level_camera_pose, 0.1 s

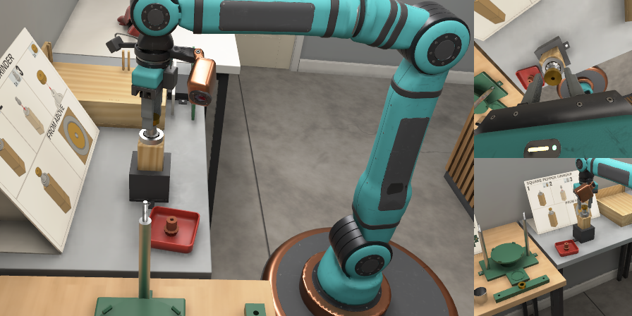R -110 534 862, 0 100 -1, 17 1 98, 43. Camera 724, 7 58 81, 99 -12 0
R473633465500600499517501598043

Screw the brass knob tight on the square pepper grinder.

R473634465500600499517501599003
